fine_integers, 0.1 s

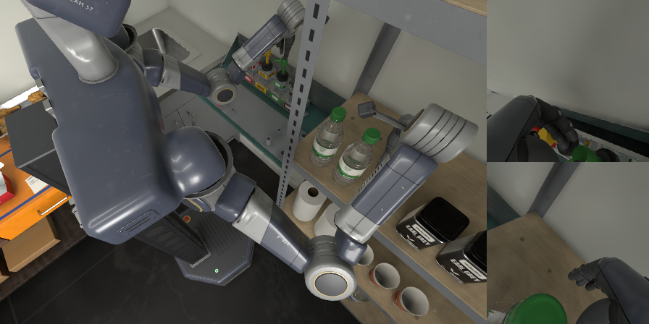R 493 -356 1230, 0 0 -100, 94 34 0, 96, tips 15 -12 123, 21 106 124, 4 106 125, -13 107 122, -28 104 102. L 608 161 1137, -4 0 -100, -53 -85 2, 21, tips 15 -29 125, 23 -65 126, 6 -64 126, -10 -40 66, -22 -39 59. Base. Camera 59 -432 1744, 23 43 -87, 82 -57 -7
49318,-35649,122994,-18071,-25657,43,9600,1494,-1202,12307,2112,10563,12425,394,10632,12533,-1255,10667,12163,-2812,10436,10223,60785,16117,113681,30096,-8655,-534,2059,1531,-2881,12471,2324,-6530,12554,632,-6350,12560,-990,-4013,6612,-2169,-3939,5937,0,0,0

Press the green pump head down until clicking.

49302,-35658,122995,-18074,-25662,37,9600,1492,-1200,12307,2112,10562,12425,393,10631,12533,-1256,10666,12164,-2813,10435,10223,60696,16177,113524,30094,-8652,-355,1167,1531,-3379,12471,2323,-6034,12554,632,-5753,12561,-992,-4015,6549,-2150,-3939,5940,1,4,3
